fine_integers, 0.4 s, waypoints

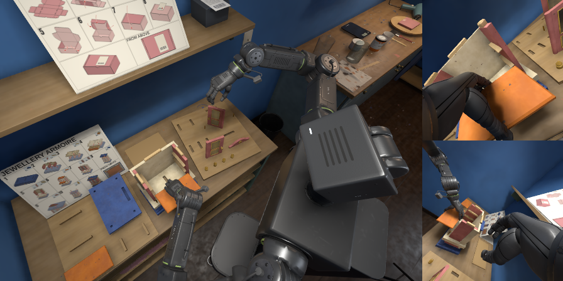R 438 -252 473, 12 18 -98, 55 81 21, 33, tips 12 17 104, 20 62 105, 5 62 105, -8 34 55, -18 33 50. L 447 55 191, 4 -1 -100, -93 37 -4, 81, tips 12 15 101, 18 -91 103, 3 -90 105, -10 -90 101, -24 -85 88. Base. Camera 221 258 1069, 22 -48 -85, -89 -46 4
43766,-25187,47336,9008,29255,3141,3256,1249,1679,10410,2011,6180,10529,537,6210,10539,-817,3374,5535,-1785,3260,4976,44731,5502,19089,-17439,25756,-503,8060,1216,1462,10123,1762,-9119,10340,332,-8996,10548,-1032,-8988,10148,-2378,-8460,8752,0,0,0

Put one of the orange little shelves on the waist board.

43734,-25098,47362,9005,29254,3131,3251,1248,1650,10411,2035,6172,10515,505,6247,10564,-817,3372,5544,-1765,3262,4983,44940,5396,18716,-17451,25774,-631,7765,1035,594,10340,1798,-8341,10634,333,-8505,10591,-957,-8448,10264,-2378,-8456,8755,-6,-16,1
